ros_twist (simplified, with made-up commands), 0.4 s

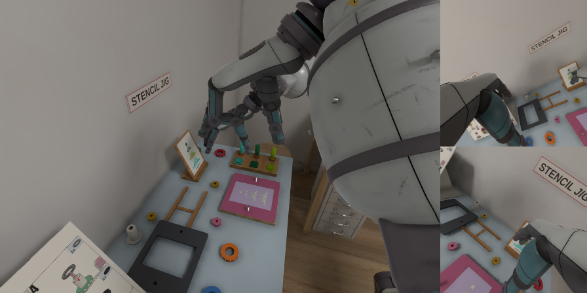R 764 -233 172, -2 3 -100, 100 3 -2, 119, tips 21 -14 152, 33 129 154, 9 130 155. L 714 53 415, 0 0 -100, -100 0 0, 83, tips 22 14 152, 22 -124 154, 8 -55 93. Base. Camera 694 402 625, 13 -81 -57, -99 -16 1

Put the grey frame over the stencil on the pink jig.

right_twist: {linear: {x: 0.015, y: 0.025, z: 0.000}, angular: {x: -0.06, y: -0.01, z: 0.05}}
right_gripper: {position: 0.119}
right_thumb: {thumb_x: 0.000, thumb_y: 0.000, thumb_z: 0.000}
right_index: {index_x: 0.000, index_y: 0.000, index_z: 0.000}
right_middle: {middle_x: 0.000, middle_y: 0.000, middle_z: 0.000}
left_twist: {linear: {x: 0.000, y: 0.000, z: 0.000}, angular: {x: 0.00, y: 0.00, z: 0.00}}
left_gripper: {position: 0.083}
left_thumb: {thumb_x: 0.000, thumb_y: 0.000, thumb_z: 0.000}
left_index: {index_x: 0.000, index_y: 0.000, index_z: 0.000}
left_middle: {middle_x: 0.000, middle_y: 0.000, middle_z: 0.000}
cmd_vel: {linear: {x: 0.000, y: 0.000}, angular: {z: 0.000}}
